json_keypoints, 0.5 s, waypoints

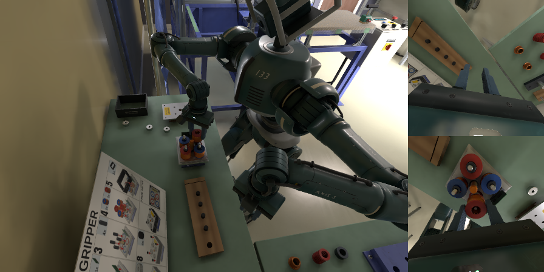R 318 2 120, -1 0 -100, 60 -80 -1, 44. L 322 371 181, 0 0 -100, -39 92 0, 29. Base. Camera 554 527 728, -31 -61 -73, -91 41 4
{"right": {"points": [319.4, 1.8, 239.6, 299.0, 27.2, 119.8, 337.4, -23.4, 119.4]}, "left": {"points": [321.4, 371.0, 300.6, 312.1, 393.9, 180.6, 331.5, 348.7, 180.5]}, "base": [0.0, 0.0, 0.000]}

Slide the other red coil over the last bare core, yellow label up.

{"right": {"points": [320.1, 1.7, 208.4, 302.8, 23.1, 88.6, 335.1, -19.6, 88.2]}, "left": {"points": [321.3, 371.0, 300.8, 312.0, 394.0, 180.9, 331.4, 348.8, 180.8]}}
